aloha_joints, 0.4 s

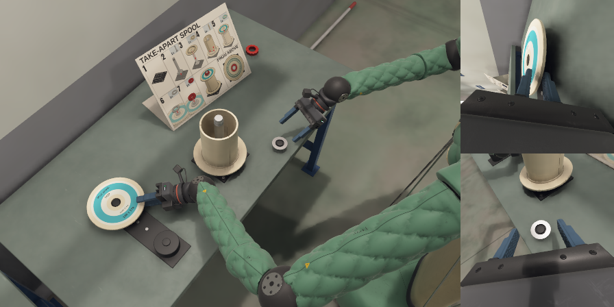R joints 16 32 -52 113 -145 43 -4, 611 43 85, 41 69 -60, 86 -52 0, 78. L joints 42 47 -76 78 -22 -63 -157, 891 523 42, 78 55 -30, -24 -17 -95, 22. Torso joints 871. Camera 326 867 1258, 29 -45 -84, -84 -54 -1
[0.738, 0.829, -1.326, 1.357, -0.376, -1.106, -2.735, 0.20, 0.279, 0.560, -0.912, 1.977, -2.526, 0.743, -0.070, 0.71, 0.871]

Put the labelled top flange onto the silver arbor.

[0.729, 0.811, -1.337, 1.321, -0.532, -1.157, -2.649, 0.20, 0.279, 0.560, -0.912, 1.977, -2.526, 0.743, -0.070, 0.71, 0.871]
